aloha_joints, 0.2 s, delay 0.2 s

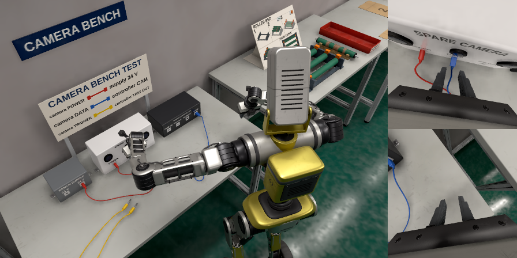R joints 56 21 -60 106 42 -105 65, 466 -61 134, 34 0 -94, 0 -100 0, 30. L joints 23 87 -40 92 71 -51 35, 432 557 85, 39 18 -90, 41 -91 0, 30. Torso joints 427. Base. Camera -614 508 1281, 67 -18 -72, -29 -96 -4
[0.400, 1.514, -0.700, 1.598, 1.247, -0.897, 0.611, 0.27, 0.975, 0.359, -1.044, 1.848, 0.740, -1.826, 1.130, 0.27, 0.427, 0.000, 0.000, 0.000]

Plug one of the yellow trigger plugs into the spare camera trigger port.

[0.402, 1.520, -0.699, 1.604, 1.258, -0.907, 0.608, 0.27, 0.975, 0.359, -1.044, 1.849, 0.739, -1.826, 1.130, 0.27, 0.427, 0.000, 0.000, 0.000]
